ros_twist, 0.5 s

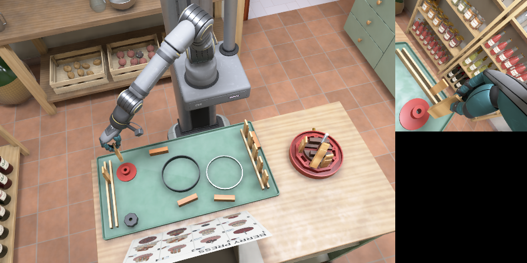R 358 -384 183, 0 -1 -100, 18 -98 1, 4, tips 13 33 105, 19 49 106, 3 49 105. Base. Camera 943 -174 1128, -51 8 -85, 23 97 -5

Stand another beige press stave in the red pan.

twist: {linear: {x: 0.054, y: 0.223, z: 0.072}, angular: {x: 0.00, y: 0.00, z: 0.56}}
gripper: {position: 0.000}
thumb: {thumb_x: 0.000, thumb_y: 0.000, thumb_z: 0.000}
index: {index_x: 0.000, index_y: 0.000, index_z: 0.000}
middle: {middle_x: 0.000, middle_y: 0.000, middle_z: 0.000}
cmd_vel: {linear: {x: 0.000, y: 0.000}, angular: {z: 0.000}}
